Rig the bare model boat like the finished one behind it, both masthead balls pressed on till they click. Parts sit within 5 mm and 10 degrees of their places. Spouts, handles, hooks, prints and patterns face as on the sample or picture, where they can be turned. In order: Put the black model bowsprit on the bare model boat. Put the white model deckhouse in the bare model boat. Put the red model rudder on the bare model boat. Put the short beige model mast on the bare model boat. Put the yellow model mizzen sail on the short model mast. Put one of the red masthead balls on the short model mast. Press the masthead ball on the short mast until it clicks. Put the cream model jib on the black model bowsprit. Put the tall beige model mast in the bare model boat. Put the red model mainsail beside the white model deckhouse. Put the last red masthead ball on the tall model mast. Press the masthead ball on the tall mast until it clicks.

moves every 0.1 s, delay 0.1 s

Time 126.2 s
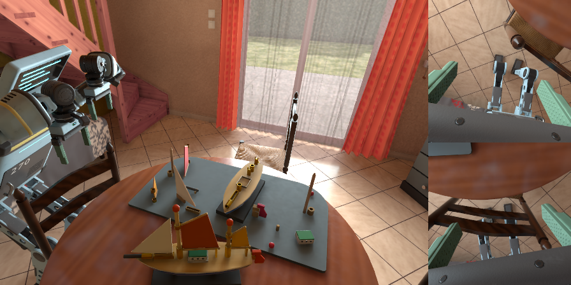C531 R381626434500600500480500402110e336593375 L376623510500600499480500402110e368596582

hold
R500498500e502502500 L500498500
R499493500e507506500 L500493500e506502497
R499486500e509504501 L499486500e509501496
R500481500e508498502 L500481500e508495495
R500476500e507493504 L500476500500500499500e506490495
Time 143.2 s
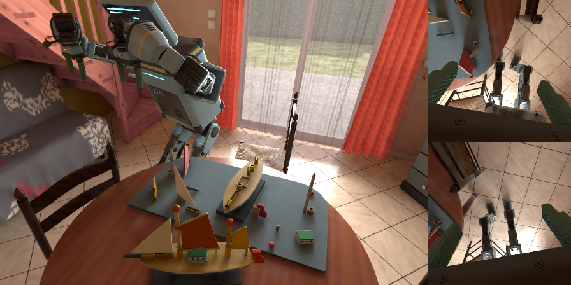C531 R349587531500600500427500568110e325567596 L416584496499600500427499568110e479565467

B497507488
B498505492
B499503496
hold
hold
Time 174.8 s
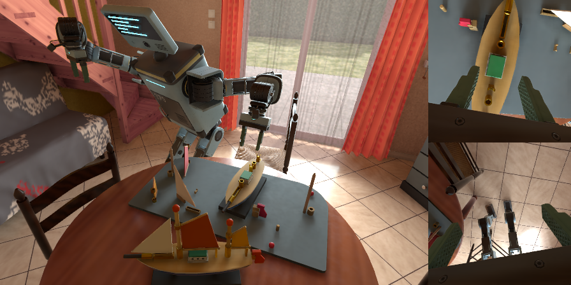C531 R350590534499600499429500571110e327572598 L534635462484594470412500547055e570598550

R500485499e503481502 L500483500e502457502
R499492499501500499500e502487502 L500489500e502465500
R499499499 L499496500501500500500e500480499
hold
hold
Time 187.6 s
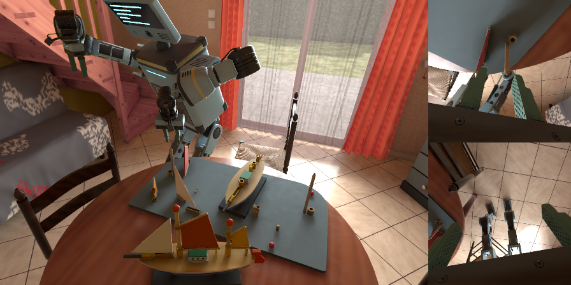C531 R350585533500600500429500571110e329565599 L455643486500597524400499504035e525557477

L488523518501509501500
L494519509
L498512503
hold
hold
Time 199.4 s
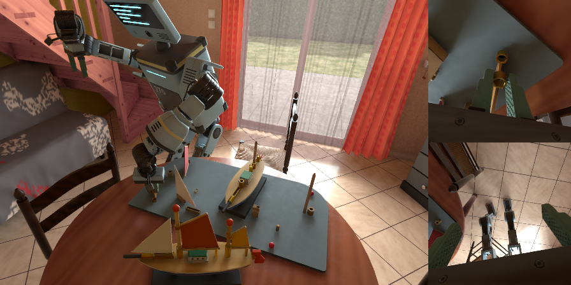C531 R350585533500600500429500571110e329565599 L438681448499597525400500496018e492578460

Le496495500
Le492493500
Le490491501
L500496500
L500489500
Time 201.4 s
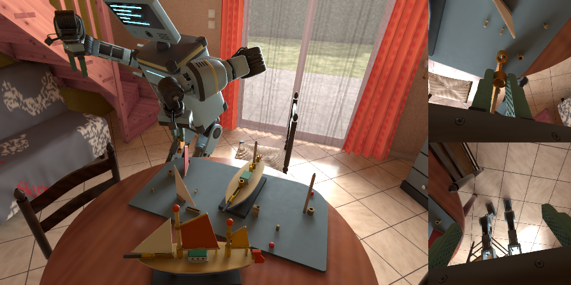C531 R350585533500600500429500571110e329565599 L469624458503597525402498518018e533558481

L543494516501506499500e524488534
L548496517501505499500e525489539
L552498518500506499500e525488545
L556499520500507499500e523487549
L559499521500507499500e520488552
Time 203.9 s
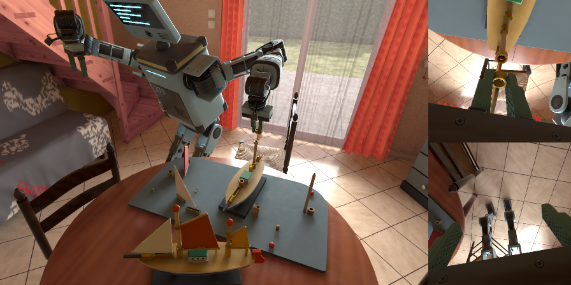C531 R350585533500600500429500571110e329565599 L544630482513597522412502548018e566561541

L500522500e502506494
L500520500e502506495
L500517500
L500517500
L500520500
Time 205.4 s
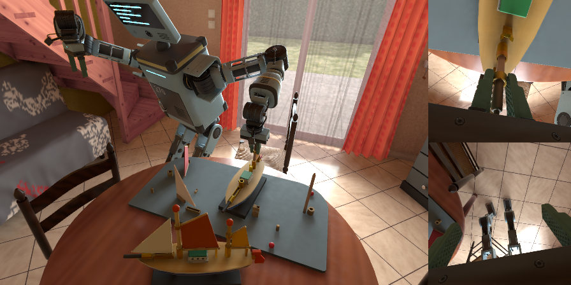C531 R350585533500600500429500571110e329565599 L545654482513597522412502548020e567566533

L500500500
hold
L500496499
L500490499
L500481500
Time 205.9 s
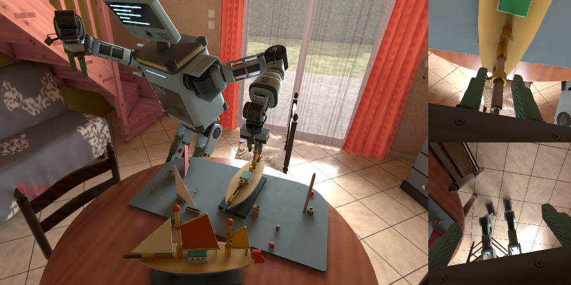C531 R350585533500600500429500571110e329565599 L545653482513597521412502548035e567566533

L500472500
L499467500e497492511
L500467500e497493510
L501475493499499500500e498496503
L502486483498497501500
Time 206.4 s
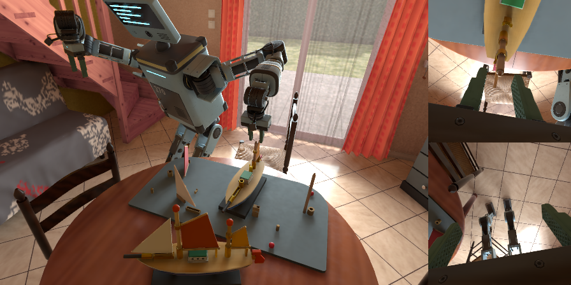C531 R350585534500600500429500571110e329565599 L545638481514597521412502548035e566562538

L502498471497494502507
L503507460496491502500
L503514451494489502500
L504518446492488503500
L505520443491487503500
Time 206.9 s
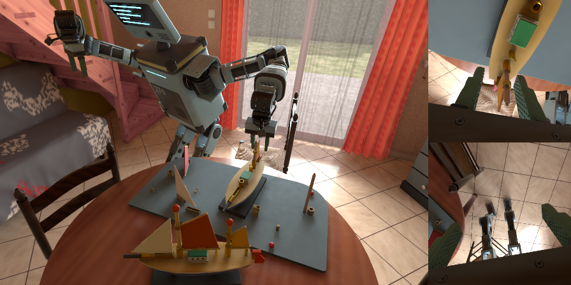C531 R350585533500600500429500571110e329565599 L545639462507599515406501534042e565565526

L505521442490486502500e497522464
L505522443490486501500
L505523443489485501500
L505525444489485500500
L506527445489486499500
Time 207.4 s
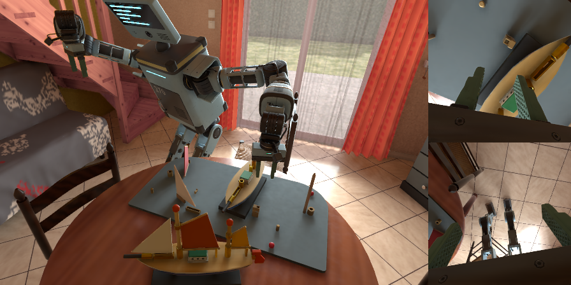C531 R350585533500600500429500571110e329565599 L546651431500600499400500507042e562576507

L506530446490486499500
L506533448490486499500
L506536453490486498500
L506539459490487498500
L505539468492489498500
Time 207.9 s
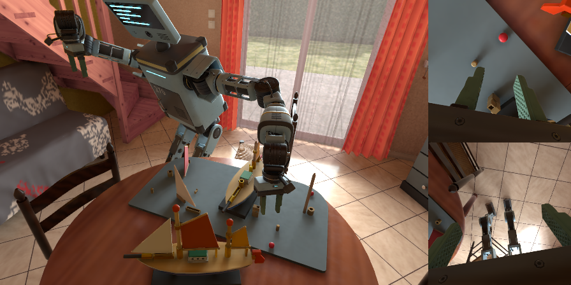C531 R350585533500600500429500571110e329565599 L548666406503599484401501484042e552588488

L503536479493491498500
L502529488495494498500
L502521495497496498500
L501512498498498499500
hold
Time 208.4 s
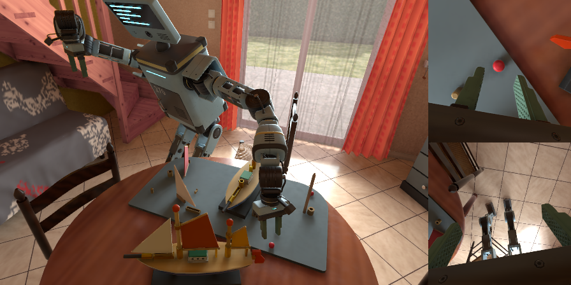C531 R350585533500600500429500571110e329565599 L549684395509596474405501469042e544597479

hold
hold
L502505499
L503511498499499500500
L503517496
L502518496
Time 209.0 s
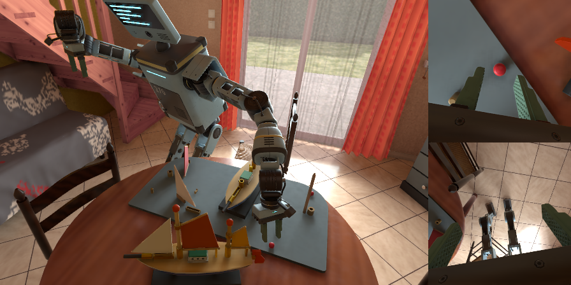C531 R350585533500600500429500571110e329565599 L550688395509596473405500468042e542599479

L501515496
L501511497500500500460
L500506498500500500460
L500501499500500500464
L500500500
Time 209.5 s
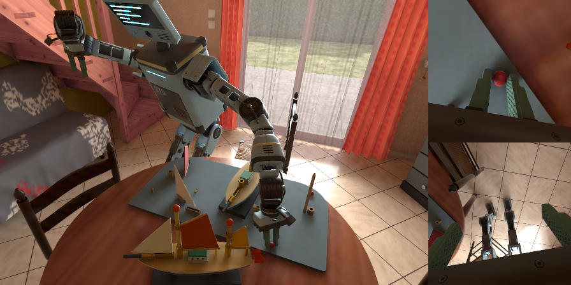C531 R350585533500600500429500571110e329565599 L550694393509596473405500468022e538604476

L500499501
L500494502500499500500
L500488504500497500500
L499482512500493500500
L498476522500489500500
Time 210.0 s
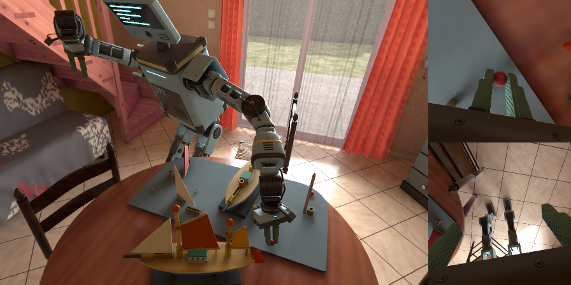C531 R350585533500600500429500571110e329565599 L550690394510596473406500465018e540602477

L498471532500484500500
L497468540501480500500e527469532
L496466545501477500500
L495465548500475500500
L496466549501474500500
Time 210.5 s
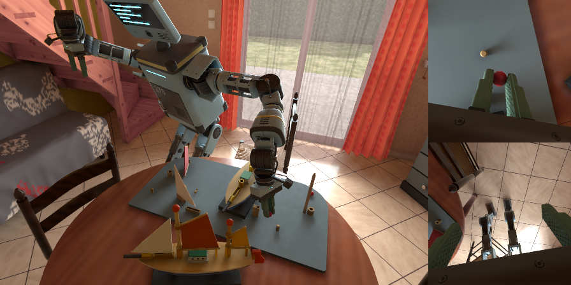C531 R350585533500600500429500571110e329565599 L549675412517596477421500439018e554586491

L496466549501474500500
L495466550501473500500
L495466550501473500500e509478534
L495467550501473500500e508481535
L495467550501473500500
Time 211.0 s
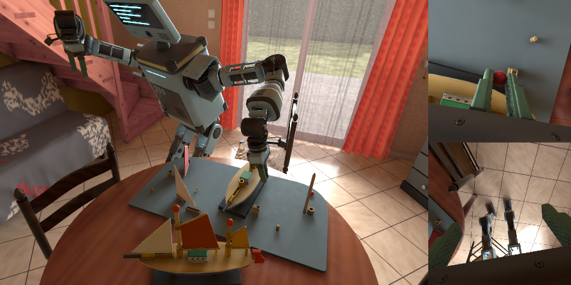C531 R350585533500600500429500571110e329565599 L548655441527596489463500407018e562571509

L494467551501473500500
L494468551501474501500
L494470550501476501500
L494473548501478500500
L495479542501481500500e497488532
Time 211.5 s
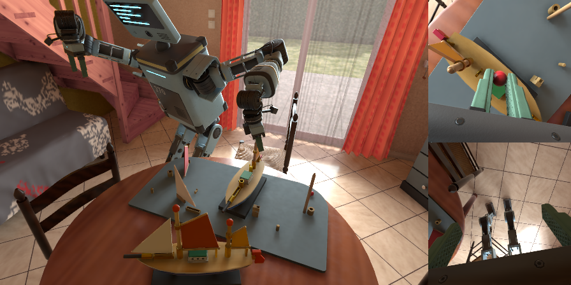C531 R350585533500600500429500571110e329565599 L546638468529596502509499400018e564560529

L495486534501485501500e500499528
L497494523501490501500e503507519
L498501514501494500500e504509510
L499502507e503506504
hold
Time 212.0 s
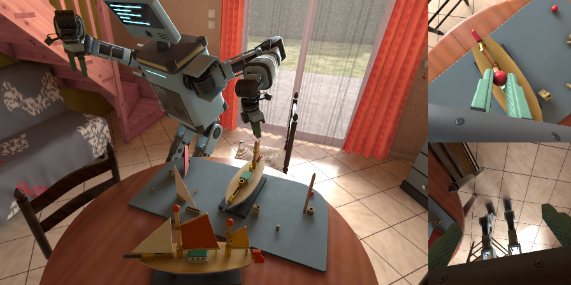C531 R350585533500600500429500571110e329565599 L545633482528596509529500404018e564559542

hold
hold
L499504499500500501500
L499508499
L499510499499500501500
L499510499
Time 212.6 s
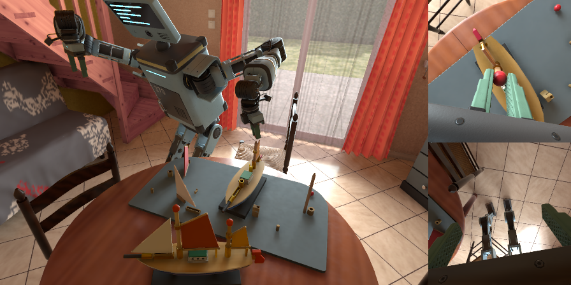C531 R350585533500600500429500571110e329565599 L545635482527596509529501404018e565560542

L499509499
L500508500
L500507500
L500506500
hold
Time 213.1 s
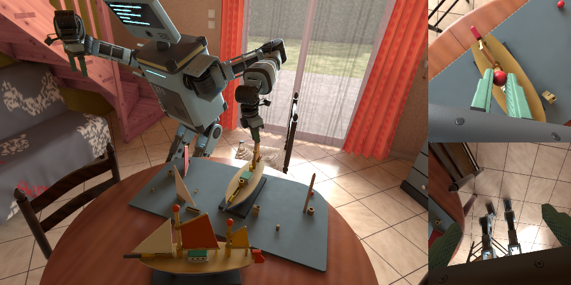C531 R350585533500600500429500571110e329565599 L544640481526596508529500404018e565561541

hold
L500501500500500500517
hold
hold
hold
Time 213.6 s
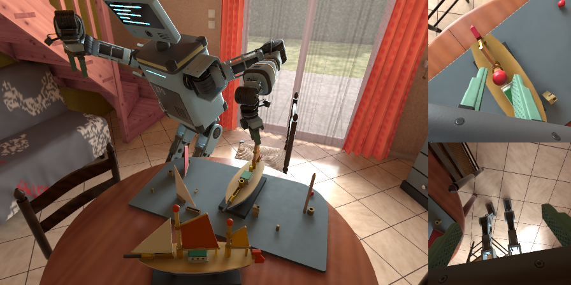C531 R350585533500600500429500571110e329565599 L544640481527596508529500404035e565561540

L500499500
L500494500
L500489500
L500488501
L500491500
L500495500
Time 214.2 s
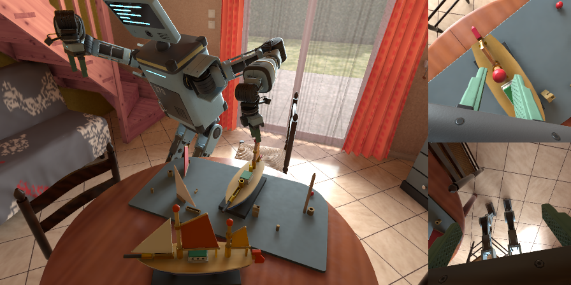C531 R350585533500600500429500571110e329565599 L544637482527596508529500404035e565560542

hold
hold
L500500500500500500473
hold
hold
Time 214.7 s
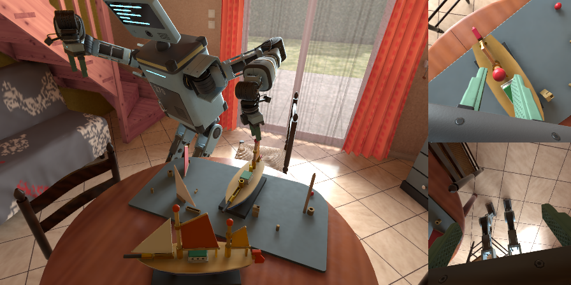C531 R350585533500600500429500571110e329565599 L544635482527596508529500404028e565559542

hold
L500501500
L500503500
L500506500e502505499
L500508500
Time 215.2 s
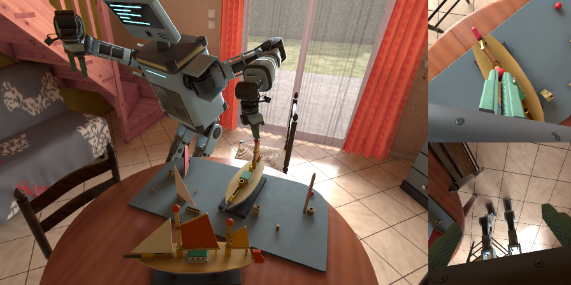C531 R350585533500600500429500571110e329565599 L544636482527596508529500404006e565559542

L500510500
L500512500
L500516501
L501519500
L501521500
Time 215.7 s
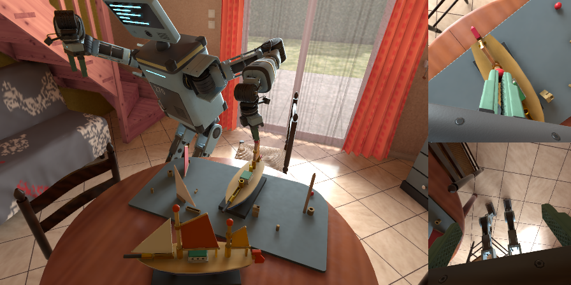C531 R349585534500600500429500571110e329565599 L544637482528596507530499404006e565561541

hold
hold
L503502497500500500500
R503499497
hold
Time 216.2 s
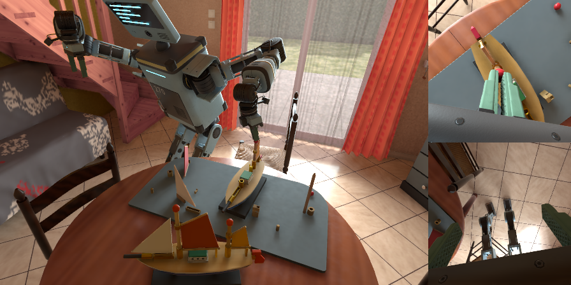C531 R349586534500600500429500571110e328565599 L544637481529596507529498404006e565560541

hold
L499503501
L500502500
L500501500
hold
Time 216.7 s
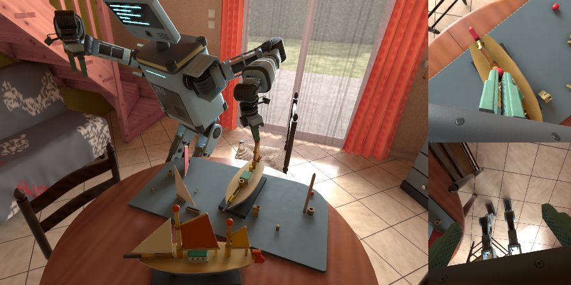C531 R350585534500600500429500571110e329565599 L545637481529596507530498404006e565560541

hold
L500497500
L500492500
L494489497500502501500
L484491493500506502524e502503493
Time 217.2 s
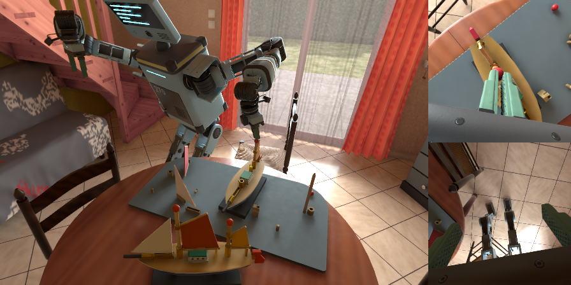C531 R350585533500600500429500571110e329565599 L545636481528596507530498404006e565559542

L472496489500510503500e503506483
L463501485500513503500e503507473
L455504482500516504500e501509464
L449507479500519506500e500513458
L446508478500522507500e498516453
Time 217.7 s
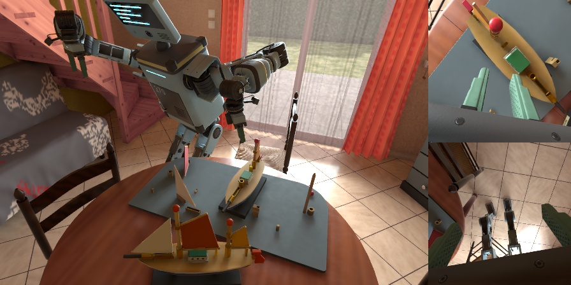C531 R350585533500600500429500571110e329565599 L528634475524597502510499401030e565562530

R500500500 L446508478500523507500e494519450
L446509479501523506500e490522448
L446510479502522506500e487526448
L446510479502522506500e481528448
L446510479502522506500e476532449
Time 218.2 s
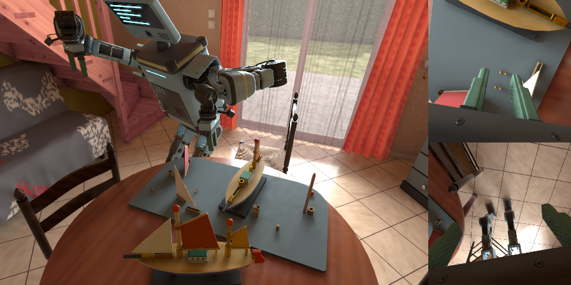C531 R350585533500600500429500571110e329565599 L495639464511599496465500406030e559573503

L447510481503522506500e473535453
L450510482503520505500
L457511484503516504500
L465510487502513503500
L475509491501509502500
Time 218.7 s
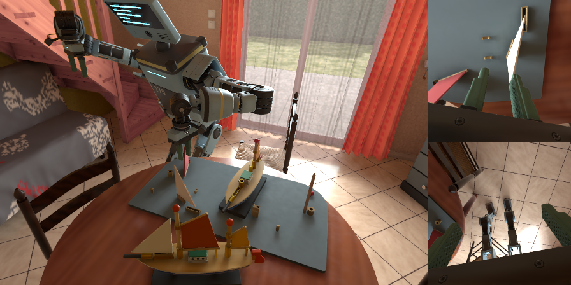C531 R350586533500600500429500571110e329565599 L470644456502600500436501423030e543592479

L484508495501506501500
L492505497500503501500
L497502499
hold
hold
L501506499499501500500
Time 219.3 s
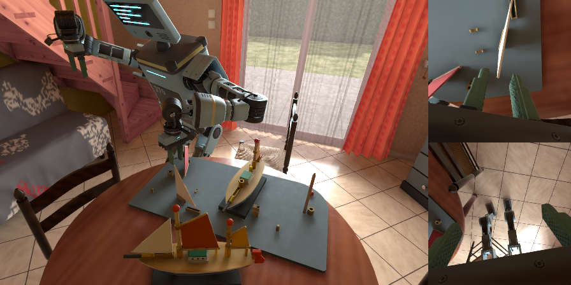C531 R350585533500600500429500571110e329565599 L462647454500600501428501430030e537598474

L501514498
L501524499
L500530500
L500529500
L500524499
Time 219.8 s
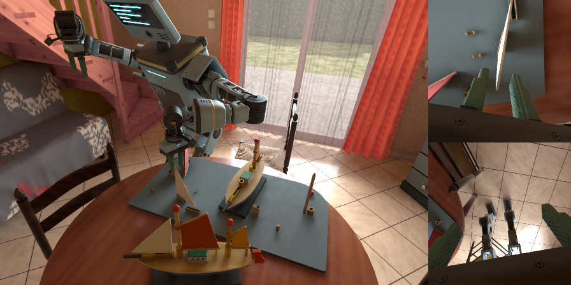C531 R350586533500600500429500571110e329565599 L463657453500600500427500431030e537599474

L500518500
L500513500499500500470
L500506500
hold
hold
